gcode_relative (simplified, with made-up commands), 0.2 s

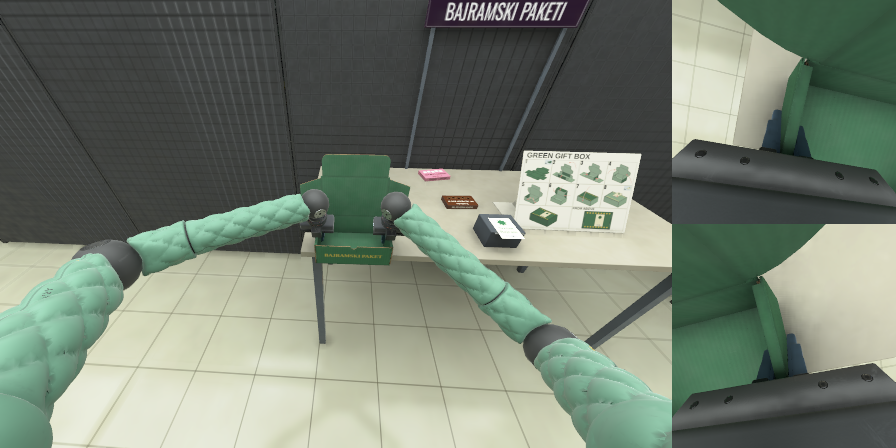R 810 -241 24, 33 -6 -94, -13 -99 1, 10. L 843 3 24, 33 -4 -94, -13 -99 0, 9. Base. Camera 149 -7 643, 78 -6 -63, -7 -100 0

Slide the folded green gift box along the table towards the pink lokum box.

T1 G91 G1 X3.6 Y0.1 Z3.6 A0.4 B0.2 C-0.3 S8.9
T2 G91 G1 X4.2 Y-0.8 Z3.5 A0.0 B0.0 C0.0 S5.0
